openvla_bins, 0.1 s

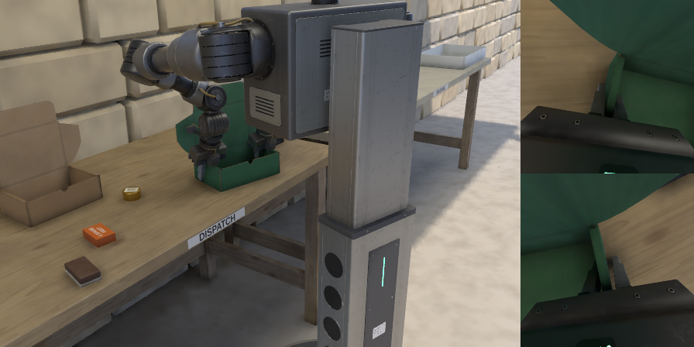R 1 -49 1796, -13 72 68, 78 -34 52, 20. L -185 5 1665, -22 73 64, 79 -25 56, 9. Base. Camera 645, -3 -93 -37

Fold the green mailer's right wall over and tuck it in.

128 128 128 129 128 127 47 128 128 128 128 128 128 1 128 128 128
